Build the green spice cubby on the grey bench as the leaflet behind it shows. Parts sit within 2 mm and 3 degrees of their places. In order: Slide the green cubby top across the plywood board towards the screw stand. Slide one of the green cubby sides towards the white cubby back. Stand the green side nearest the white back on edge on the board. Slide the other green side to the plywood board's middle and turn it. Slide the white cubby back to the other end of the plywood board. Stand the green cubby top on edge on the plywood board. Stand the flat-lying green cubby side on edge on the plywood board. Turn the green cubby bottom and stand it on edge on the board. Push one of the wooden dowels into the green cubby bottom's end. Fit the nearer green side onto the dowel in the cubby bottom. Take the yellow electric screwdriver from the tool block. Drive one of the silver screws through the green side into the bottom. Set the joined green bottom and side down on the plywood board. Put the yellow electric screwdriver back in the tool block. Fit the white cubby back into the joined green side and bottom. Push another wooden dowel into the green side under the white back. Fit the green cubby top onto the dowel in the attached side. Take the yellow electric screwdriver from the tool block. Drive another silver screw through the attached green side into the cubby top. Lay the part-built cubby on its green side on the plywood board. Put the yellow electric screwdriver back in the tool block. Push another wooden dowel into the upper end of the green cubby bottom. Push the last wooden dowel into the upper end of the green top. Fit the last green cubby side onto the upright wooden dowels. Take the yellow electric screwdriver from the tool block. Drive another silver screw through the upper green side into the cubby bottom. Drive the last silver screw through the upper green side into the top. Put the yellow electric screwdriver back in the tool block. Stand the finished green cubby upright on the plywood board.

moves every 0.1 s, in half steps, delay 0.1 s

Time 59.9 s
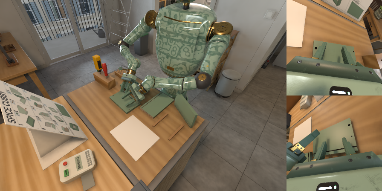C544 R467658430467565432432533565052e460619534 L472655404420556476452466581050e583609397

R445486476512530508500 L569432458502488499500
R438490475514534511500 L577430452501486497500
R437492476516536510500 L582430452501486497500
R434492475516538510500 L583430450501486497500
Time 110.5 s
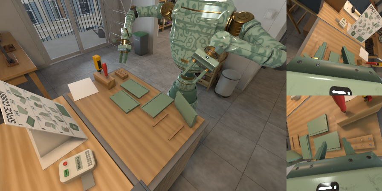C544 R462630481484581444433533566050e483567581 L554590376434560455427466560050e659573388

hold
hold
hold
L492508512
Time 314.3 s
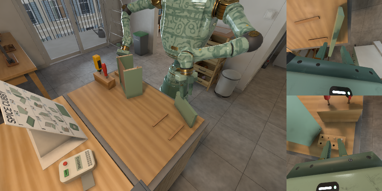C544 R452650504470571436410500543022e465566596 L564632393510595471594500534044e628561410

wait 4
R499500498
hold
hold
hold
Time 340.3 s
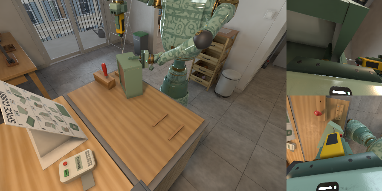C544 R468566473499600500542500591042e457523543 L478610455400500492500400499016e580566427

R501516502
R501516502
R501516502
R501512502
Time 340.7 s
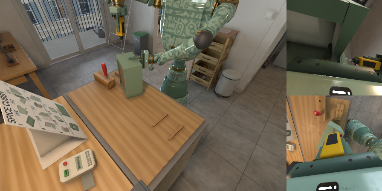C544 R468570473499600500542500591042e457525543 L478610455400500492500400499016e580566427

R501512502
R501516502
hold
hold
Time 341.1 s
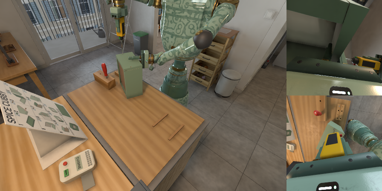C544 R468570473498600499542501591042e457525543 L478610455400500492500400499016e579566427

hold
hold
R500516500501500497500
hold
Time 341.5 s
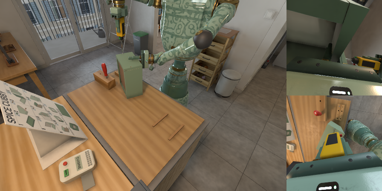C544 R468570473498600499542501591042e457526543 L478610455400500492500400499016e579566427

R501514502
R501516502
R501520502
R501522502
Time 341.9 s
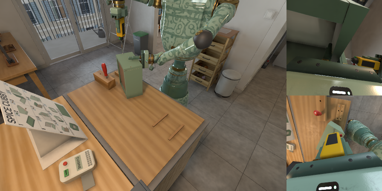C544 R468571473498600499541501591042e457526543 L478610455400500492500400499016e579566427

R501524502
hold
R498524501
hold
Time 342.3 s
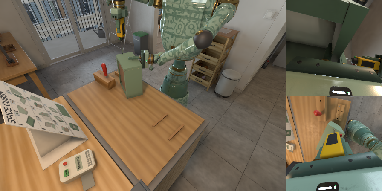C544 R468571473498600499541501591042e456526543 L478610455400500492500400499016e579566427

R500524500
R501524502
R501524502
hold
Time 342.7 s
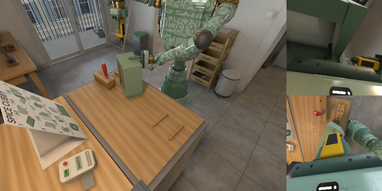C544 R468571473498600499541501591042e456526543 L478610455400500492500400499016e579566427

R498524501
R498524501
hold
R501524502
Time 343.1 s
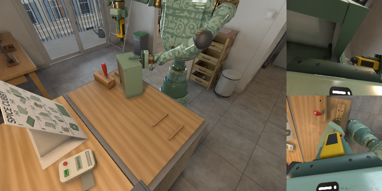C544 R468572473498600500541501591042e456527543 L478610455400500492500400499016e579566427

R501524502
hold
R498524501
R500524500
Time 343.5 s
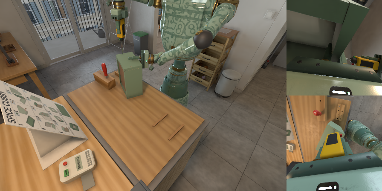C544 R468572473498600499541501591042e456527543 L478610455400500492500400499016e579566427

R500524500
R501524502
R499524503
hold
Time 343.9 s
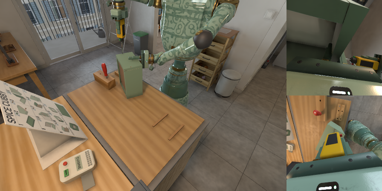C544 R468573473498600499541501591042e456527543 L478610455400500492500400499016e579566427

R500524500
R500524500
hold
R499524503
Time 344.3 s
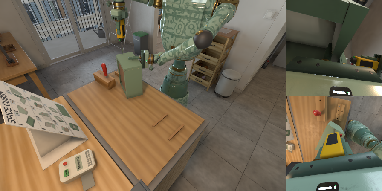C544 R468573473498600500541501591042e456527543 L478610455400500492500400499016e579566427

R499524503
hold
R500524500
R500524500
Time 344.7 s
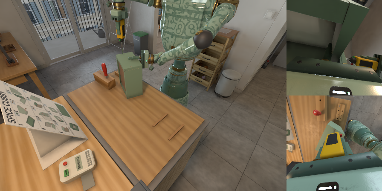C544 R468573473498600499541501591042e456528544 L478610455400500492500400499016e579566427

hold
R501524502
R501524502
R499526503
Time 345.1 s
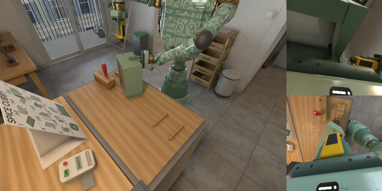C544 R468574473498600499540501591042e456528543 L478610455400500492500400499016e579566427

hold
hold
R500524500
R500524500
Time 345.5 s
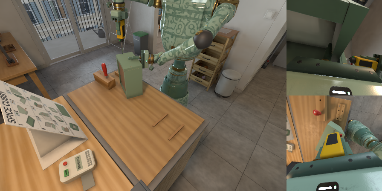C544 R468574473498600499540501591042e456528544 L478610455400500492500400499016e579566427

R500526500
hold
hold
hold
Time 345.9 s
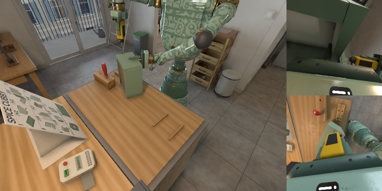C544 R468574473498600500540501592042e456528543 L478610455400500492500400499016e579566427

hold
hold
R499526503
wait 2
R500526500
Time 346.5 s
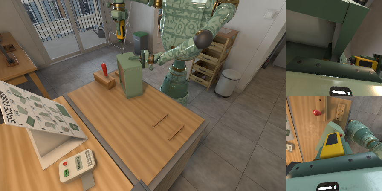C544 R468574473498600499540501592042e456528544 L478610455400500492500400499016e579566427

hold
hold
hold
hold
hold
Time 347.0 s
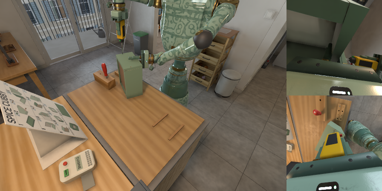C544 R468574473498600500539501592042e456528543 L478610455400500492500400499016e579566427

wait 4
R498528501
hold
hold
L497500499500500500500
hold
hold
R498526501
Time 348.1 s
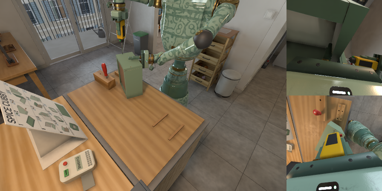C544 R468574473498600499539501592042e456528543 L478610455400500492500400499016e579566427

hold
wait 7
R498518501 L500500500500500500528
R498506501 L501500502
R497486503
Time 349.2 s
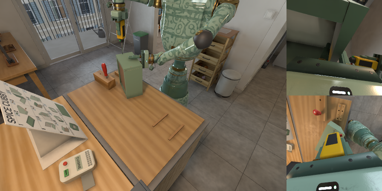C544 R468574473498600499540501592042e456528543 L478609456400500492500400499042e579566427

R493470510 L504500500
R483478525 L519498503
R472502541 L535498504
R462540552 L556500508
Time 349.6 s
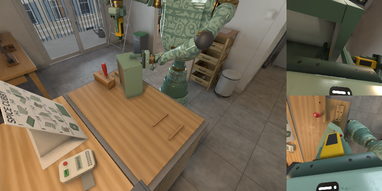C544 R465571476499600500542501591042e456526546 L480609456400500492500400499044e581566426

R454570558502500499500 L571496507497500499500e542498472
R456586557 L571482507490500498500e537482470
R460590553 L559470509479502496500e530470473
R465596549 L536470517462504493500e519474483
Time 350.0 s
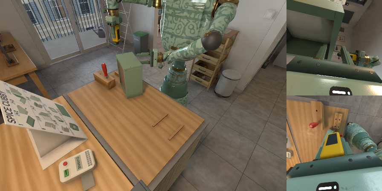C544 R456586488500600500542500591042e453535558 L494607457400501492498400504044e588564420

R467596543499500498500 L512480521450504487500
R468600541 L500504529443502482500
R470600540 L494528536442500478500e463496519
R474590534500500500500 L490544537443500475500e458510528
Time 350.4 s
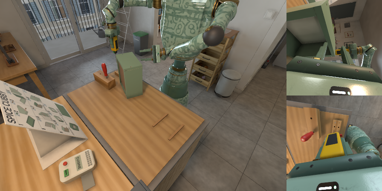C544 R449608497501600500542500591042e453546568 L497605462401509492488409540044e588558419

R479576527 L489552538444500473500e455518536
R488548517 L487554539444500473500e453520541
R495520509 L485554540445498470500
R499504503 L482550539447498469500
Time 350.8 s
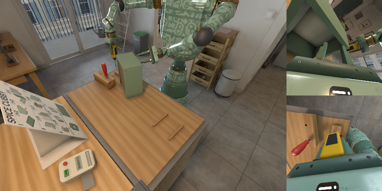C544 R445622502501600500542499591042e454552572 L494617470404524485473436572044e578561426

L478546538446500467500e453522556
L475540537448500467500e469542553
L476534535448500468500e479550551
L481526531457500473500e484546547
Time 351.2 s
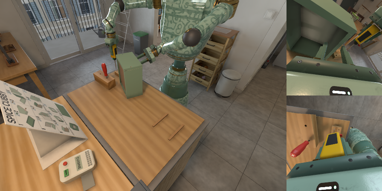C544 R445622502500600500542500591042e454552572 L489626478412538473462476590044e569567438

L486516522469500479500e489534538
L492508512482500489500e497524523
L498502505491500495500e504516509
R503498501
